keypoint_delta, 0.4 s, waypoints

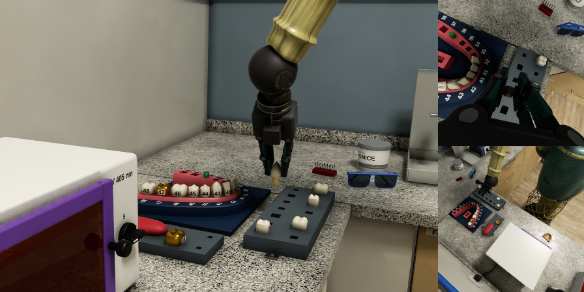R 128 258 973, 14 86 49, 96 0 -26, 20. Base. Camera 380, 1 23 97, 100 -2 0

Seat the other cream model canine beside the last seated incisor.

R472487555461500486422500516 B500500500
